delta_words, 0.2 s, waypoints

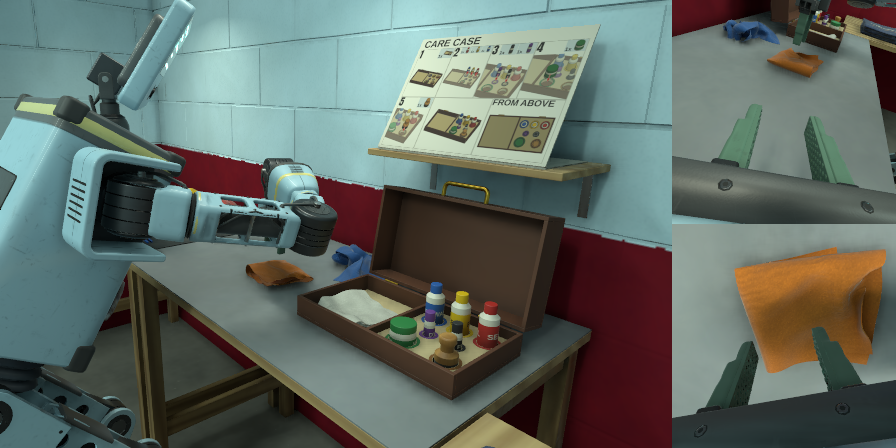R -158 393 1261, -7 99 8, 66 11 -74, 52. L -472 353 1491, 83 25 -50, -52 1 -85, 41. Base. Camera 477, 1 25 97, 100 -3 0

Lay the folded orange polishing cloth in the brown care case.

R left 13 down 13 away 14 tipnear 4 tipright 3 L right 0 B500500500
